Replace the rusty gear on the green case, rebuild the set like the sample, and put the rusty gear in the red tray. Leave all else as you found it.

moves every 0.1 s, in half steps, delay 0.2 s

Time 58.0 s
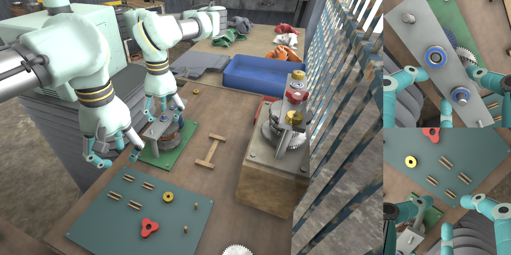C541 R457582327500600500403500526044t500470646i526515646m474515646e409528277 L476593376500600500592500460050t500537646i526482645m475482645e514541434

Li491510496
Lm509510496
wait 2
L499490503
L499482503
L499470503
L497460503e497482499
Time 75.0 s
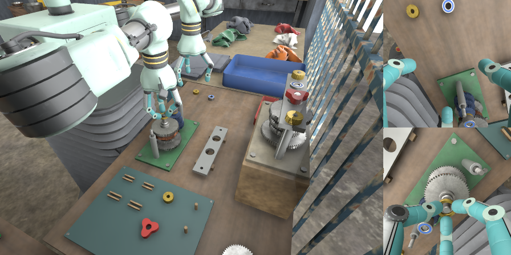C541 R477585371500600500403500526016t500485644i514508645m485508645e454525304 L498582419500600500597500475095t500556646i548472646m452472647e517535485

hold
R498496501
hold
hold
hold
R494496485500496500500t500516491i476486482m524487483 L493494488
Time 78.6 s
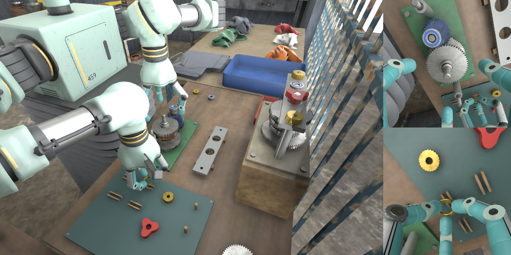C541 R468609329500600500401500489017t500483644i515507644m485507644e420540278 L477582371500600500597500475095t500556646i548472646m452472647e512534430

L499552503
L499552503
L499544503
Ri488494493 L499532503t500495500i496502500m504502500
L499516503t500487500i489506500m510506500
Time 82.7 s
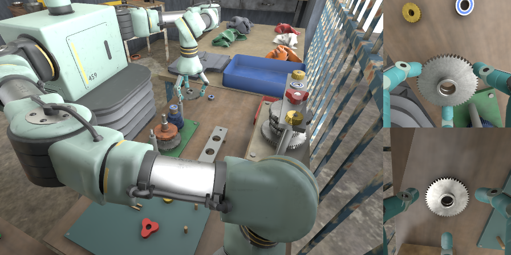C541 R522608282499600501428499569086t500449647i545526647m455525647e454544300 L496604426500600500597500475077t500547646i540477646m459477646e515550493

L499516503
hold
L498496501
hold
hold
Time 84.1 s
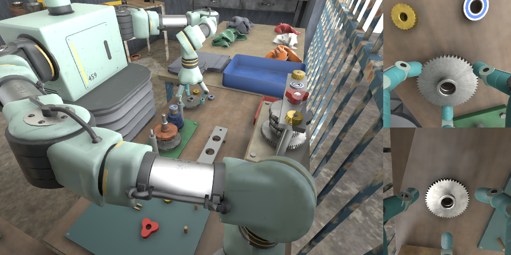C541 R522608282500600500427500569086t500449647i545526647m455525647e453544299 L496613427500600500597500475077t500547646i540477646m459477646e514555495

R494532502 L497520499
R495536504 L498514501
R495532504 L498506501
R497522503t500504500i497498500m504498500 L498500501
R496512501t500512500i490494500m510494500
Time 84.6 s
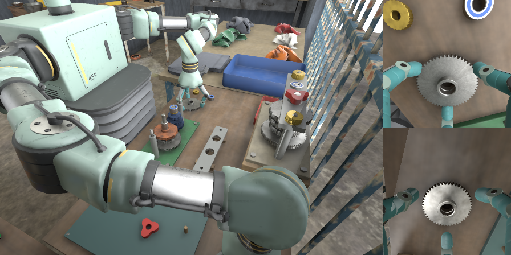C541 R522614282500600500427500569086t500449647i545526647m455525647e453548299 L496616427500600500597500475077t500547646i540477646m459477646e514558495

R496504501t500512500i490494500m510494500
Rt500510500i490495500m509495500
Rt500505499i494496499m508496499
Rt500513496i483491495m519489495
Rt500522493i473485490m529484489
Rm529483489
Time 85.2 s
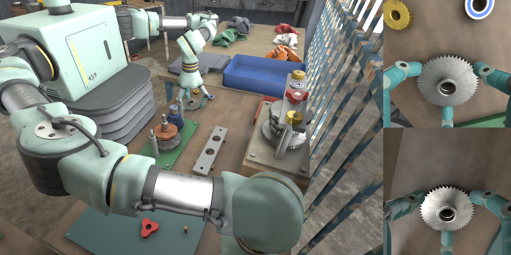C541 R522616282500600500427500569068t500458646i536521647m463521647e453549300 L496616427500600500597500475077t500547646i540478646m460477646e514558495

Rm528484490
hold
Lm525518492
hold
R496496501 L498500501t500483497i481513495m519514495
R496486501 Lt500494499i493504499m507505499
R495474504 L498498501t500501500i501500500m500499500
R483458511499496498500 Lt500502500i502499500m498499500
R466448522499492498500 L498494501t500502500i503498500m497498500
R437440537500486500500 L498488501t500503500i503498500m496498500
R419436551500482500500 L498480501t500507500i507496500m493496500
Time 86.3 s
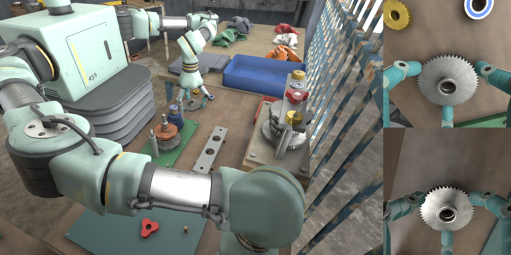C541 R519611284500600500426500567068t500459646i536521646m463521646e449545296 L497616427500600500597500475082t500550646i542476646m457476646e514558495

R405436560502480499500 L498470501t500506500m495497500
R401438564502478499500 L498462501t500499500i500499500m501500500
R399442565503478501500m527483490 L498450501500502500500
R399444565501478502500 L497436497
R397446566501478502500 L494416490
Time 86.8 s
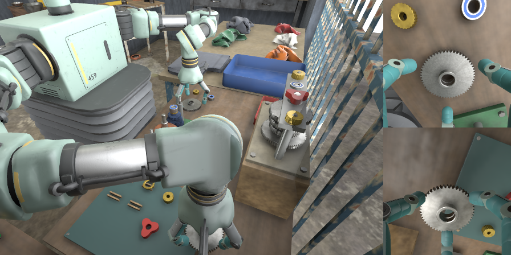C541 R502600295501600500417501557067t500459646i536521646m463521646e433538285 L496611427500600500597500475092t500554646i547473646m453473646e514555495

R397446566501478502500 L489400476
R397450566501478502500 L484392459
R397452566501478502500 L478396442
R397456566503478501500 L470412424
R401460564503478501500 L465428411
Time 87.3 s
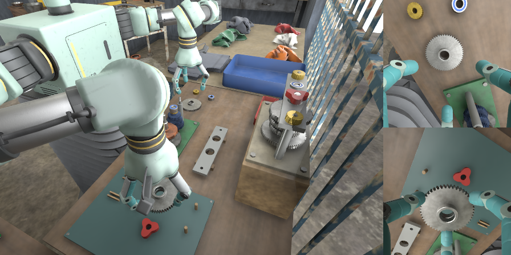C541 R477588310501600499408501540067t500459646i536521646m463521646e414531278 L494589420500600500597500474088t500552646i545474646m455474646e517541486

R411468558501482502500e464484495 L461446399
R426476548501484502500e473486498 L459460394
R445484536501490502500 L459476389
R463490525501492502500 L458490387
R481494516 L459502389
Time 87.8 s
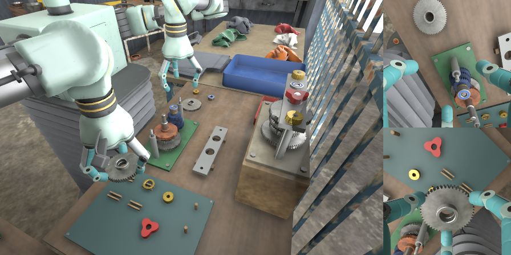C541 R458582322501600500404501527067t500459646i536521646m463521646e405528276 L486577398500600500597500474088t500552646i545474646m455474646e518532458

L460512397
L466516412
L472520429
L481518452
L487514471
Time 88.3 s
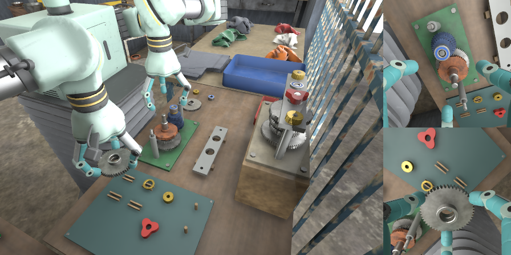C541 R456582323500600500403500526067t500459646i536521646m463521646e405528276 L478580375500600501597500474088t500552646i545474646m455474646e513532434

L493508488
L497502497
hold
hold
hold
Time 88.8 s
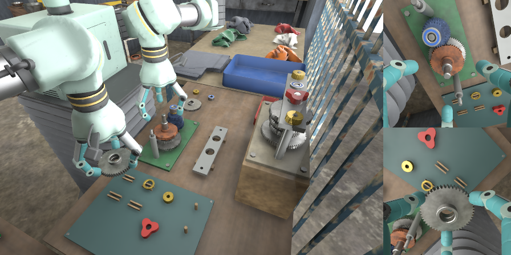C541 R456582323500600500403500526067t500459646i536521646m463521646e405528276 L477582371500600500597500474088t500552646i545474646m455474646e512533430

hold
hold
R501496504 L500498504
hold
Ri475484490
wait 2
L497510503e501514497
L498522505e503528497
L498538505
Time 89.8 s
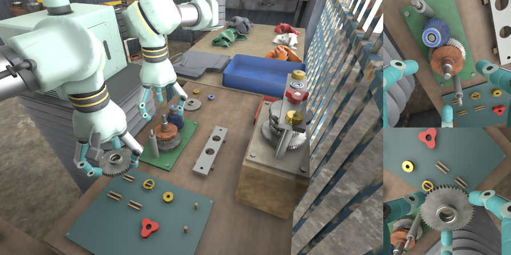C541 R456582323500600500403500526067t500459646i536520646m463521646e405528276 L477582371500600500597500474088t500552646i545474646m455474646e512534430

L499546503
L499554503
L499554503
L499554503
L499550503
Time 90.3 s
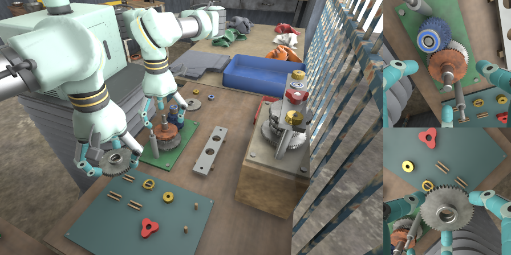C541 R456582323500600500403500526067t500459646i536520646m463521646e405528276 L477592371500600500597500474088t500552646i545474646m455474646e513543430

L499542503
L499530503t500496500i496502500m504502500
L499516503t500488500i489506500m511506500
Lt500488500i489506500
L499500503t500489500i490506500m509506500
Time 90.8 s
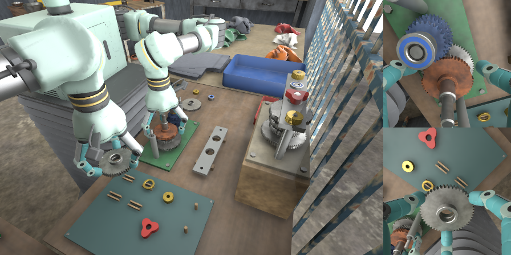C541 R456582323500600500403500526067t500459646i536520646m463521646e405528276 L477602371500600500597500474084t500550646i543475646m457475646e513549430

Lt500496499i494504499m506504499
Ri475485491m527482490 Lt500487497i484510496m517510495
Lt500478494i474515491m527516490
Lt500478494i474515491m527516490
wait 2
L499490503
L499482503
L499468503
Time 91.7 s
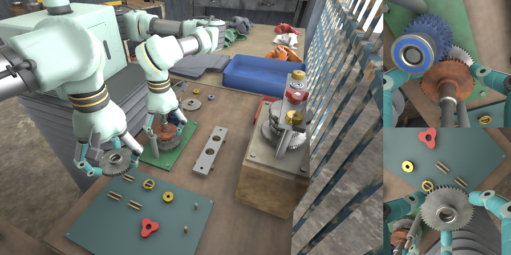C541 R456582323500600500403500526067t500458646i536521646m463520646e405528276 L477603371500600500597500474068t500542646i536479646m464479646e513549430

L499458503
L497448503
L499442503
L499440503
R500494504 L499440503
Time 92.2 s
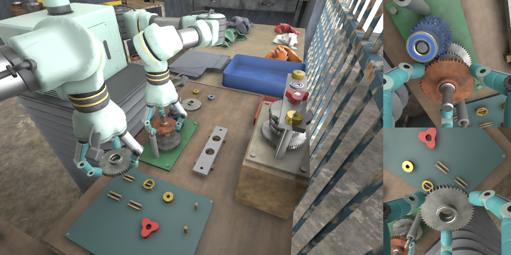C541 R456582323500600500403500526067t500458646i536521646m463520646e405528276 L477594371500600500597500474068t500542646i536479646m464479646e513543430

R503490514 L497442503
R509486529 L500444504
R520482552 L513448516
R531484574 L533456530
R540486596 L557466553
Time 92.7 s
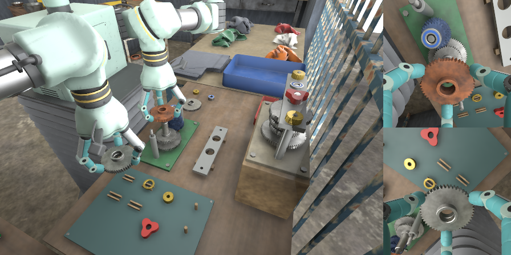C541 R458581327500600500403500526067t500458646i536521646m463520646e409526277 L477582371500600500596500474068t500542646i536479646m464479646e512534431

R546490607 L576476569
R548492612 L589486581
R545496611 L593496584e520502608
R544498607 L592510582e517516605
R541502600 L589522581e511518601
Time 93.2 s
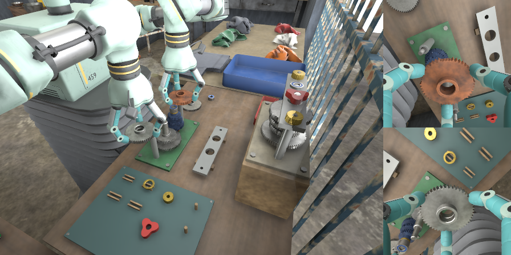C541 R468579350500600499403500526067t500458646i536521646m463520646e435523289 L494578386500600500597500474068t500542646i536479646m464479646e517530451

R536502587502500499500 L589534579e507524596
R528504573t499521494i476484491m528483489 L585546576e503528591
R518504553 L579562570
R511502534 L570574563
R505500518 L559586552
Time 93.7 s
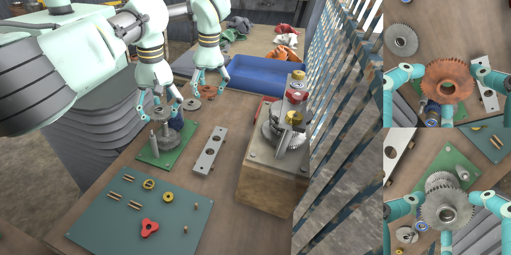C541 R476581369499600500403499526067t500458646i536520646m463521646e452523303 L514587403499600500597500474068t500542646i536479646m464479646e519536473

L549590543m526517491
L533586530
L521574522
L511552511
L505534507
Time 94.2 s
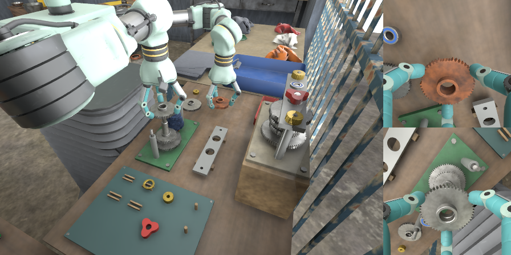C541 R477582371500600500403500526067t500458646i536520646m463521646e454523305 L525607413499600500596501474068t500542646i536479646m463479646e518548483

L501514502
hold
L498496501
Rt499522494i476486492
hold
hold
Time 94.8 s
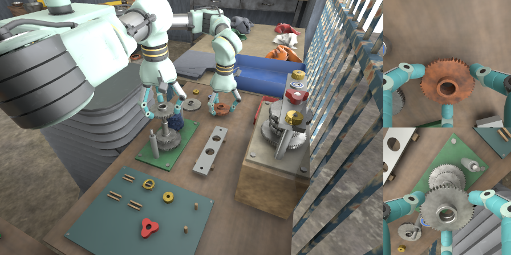C541 R477582371500600500403500526067t500458646i536520646m463521646e454523305 L526613414500600500597500474068t500542646i536479646m463479646e518551484

hold
R497496497 L497494497
hold
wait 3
R496510500 L497506499
R496526500 L497514499
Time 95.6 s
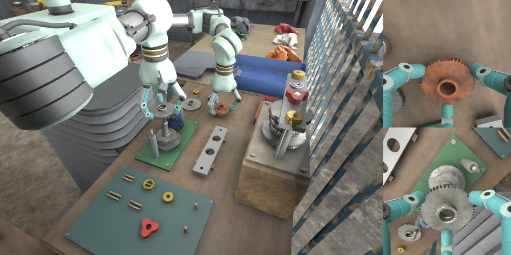C541 R477582371500600500403500526067t500458646i536520646m463521646e453523305 L526612413500600500597500474068t500542646i536479646m463479646e518551483

R496540500 L497520499500498500500
R497542499 L497516499
R498536501
R496528501 L496500500
R498528501
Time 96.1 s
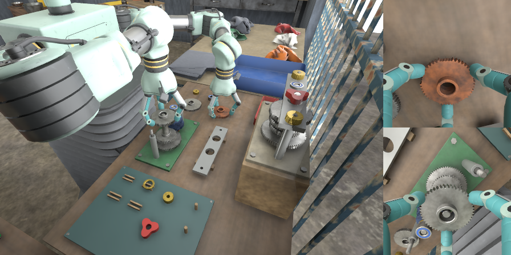C541 R477590370500600500403500526067t500458646i536520646m463521646e455529304 L526616413500600500597500475068t500542646i536479646m463479646e518554483

R497536499
R497542499
R497542499
R496534501
R496522501
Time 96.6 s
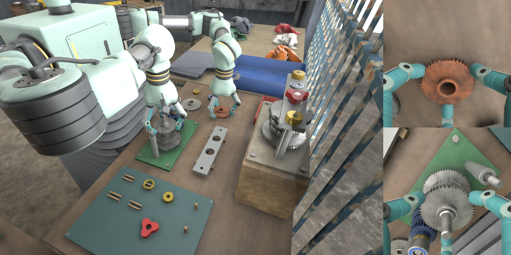C541 R477599370500600500403500526067t500458646i536520646m463521646e456535304 L526616413500600500597500475068t500542646i536479646m463479646e518554483

R498510501
hold
hold
hold
R497498499t500511498i488493497m515490496 Lt500489498i487508497m514508497
R497496499t500501500i500500501m501500500 Lt500499500i500500501m501500500
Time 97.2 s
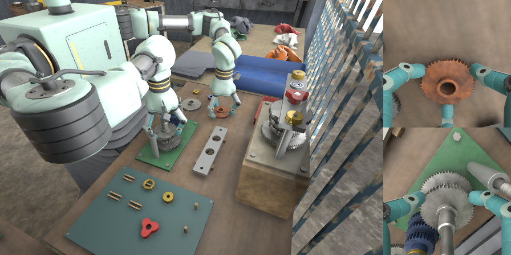C541 R477602371500600500403500526068t500458646i537521646m463521646e456537304 L526616413500600500597500475069t500543647i536479646m463479646e518554483

Rt500499500i501501500m499501500 L498496501t500501500i501499500m499499500
R497492499t500497500i502501500m498501500 L498494501t500502500i502498500m498499500
R497480499t500497500i503501500m497501500 L498488501t500503500i503498500m497499500
R496462501t500492500i507504500m494503500 L498480501t500507500i507496500m494496500
R496440501m495503500 L497470499
R498424501t500496500 L494462502t500503500i504498500m497498500
R497418499t500499500 L483460507t500505500i506497500m495497500
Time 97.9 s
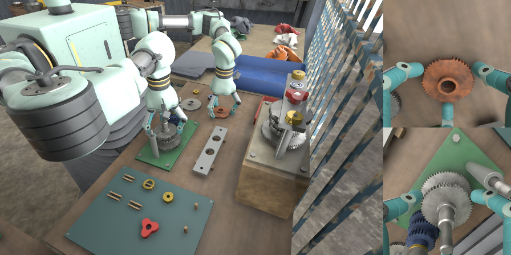C541 R476598370500600500403500526081t500451647i542524647m457524647e456533304 L526614413500600500597500475081t500549647i541476646m458476646e518552483

R497420497500498500500t500505500i496498500m504498500 L465460516t500505500
R495430487500496500500t500512500i490494500m511494500 L438470528
R491440471500492500500t500512500i490494500 L415476540
R486448441500488500500t500512500i489494500m511494500 L402488547
R480454415500484500500t500511500i489494500m511494500 L400496547
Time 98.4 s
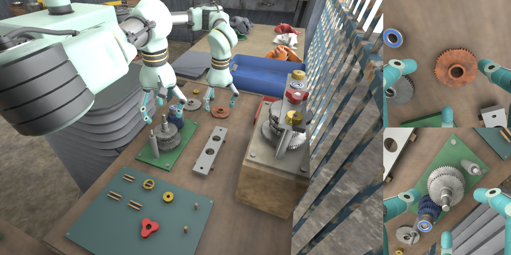C541 R476582369500600500403500524072t500457647i539522647m462522647e451522303 L519607416500600500597500475095t500556647i548473646m452473646e517548488

R477468395500482500500t500503499i495497499m505498499 L413504540
R474490388500482500500t500511497i486492496m513493496 L429506532
R474520390500482500500t500501500i497499500m502499500 L449508522
R475546398500482500500t500509498i489494497m510494497 L465506516
R479572414498482501500t500498502i503502502m497502502 L481504507
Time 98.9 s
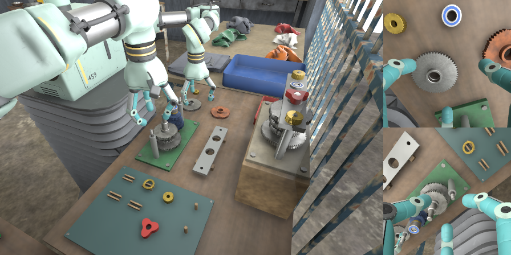C541 R472575349500600501401500512040t500471645i524514645m476514645e432521288 L499607425500600499597499475095t500556647i548472646m452473646e515551494

R484590431497482499500
R487600449497482499500m495503502
R490600463499482498500e478552481
R493588477500484500500
R494574485500488500500
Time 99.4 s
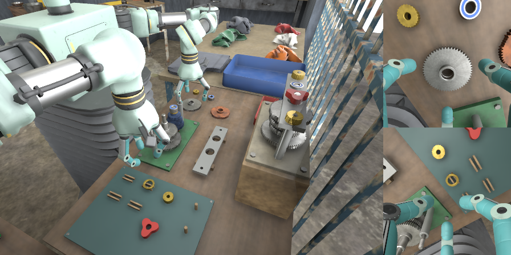C541 R468593332500600500400500498043t500470647i525515647m475515646e420533280 L496608427500600500597500475095t500556647i548472646m452473646e515552494

R495552493500492500500
R497534497499494498500
R497516499
R498506501
hold
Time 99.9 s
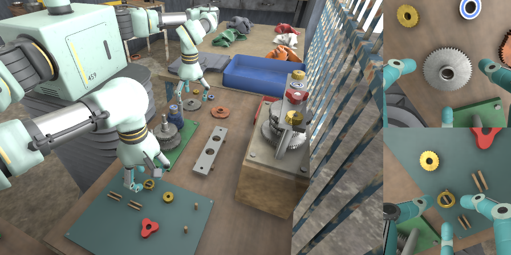C541 R468607329500600500401500489043t500470647i526515647m474515646e419539278 L496608427500600500597500475095t500556647i548472646m452473646e515552494

hold
hold
hold
L499498503
R501496502
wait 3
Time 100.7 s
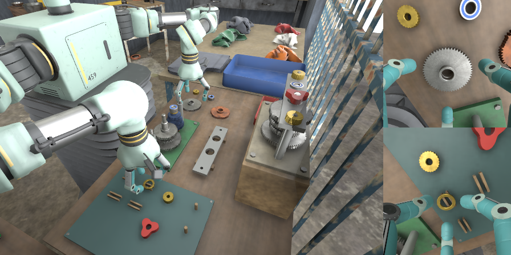C541 R468608329500600500401500489043t500470647i526515647m474515646e420539278 L496608427500600500597500475095t500556647i548472646m452473646e515552495

R498512501 L498508501
R499526503 L498518501
R497534503 L499530503
R499530503t500505500i496498500m503498501 L501536502
R498520501t500513500i489494500m510494501 L501532502
Rt500513500i489494500m510494500 L500524500t500495500i496502500m504502500
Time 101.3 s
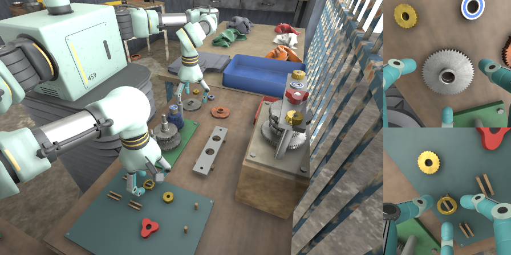C541 R468611329500600500401500489043t500470647i526515647m474515646e420541278 L496611427500600500597500475095t500556647i548472646m452473646e515553495

Rt500504499i497498499m504498499 L498512501t500487500i489506500m511506500
Rt500506496i491495495m509495495
R498502501t500513493i482490490m518490490 L498500501t500498500i499501500m501501500
Rt500520490i475486485m525486485 Lt500494499i491505499m509506499
Rt500519491i476486486m524486486 Lt500486497i482511496m519512496
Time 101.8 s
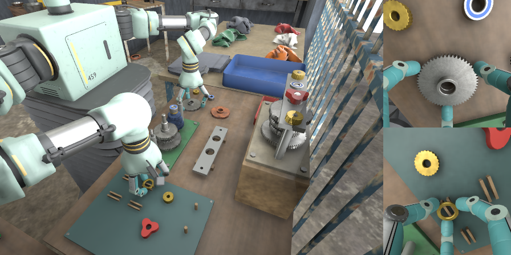C541 R468614329500600500401500489026t500480646i518511646m481511646e421543278 L497616427500600500597500475080t500548647i542476646m458476647e514557495

Lt500480496i474515494m526516493
hold
Lt500481496
Li476513494
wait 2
R498486501 L500488500
R498474501500502500500 L498474501
R494456500500508500500 L499452498499500498500
R487444501500514500500 L495430498
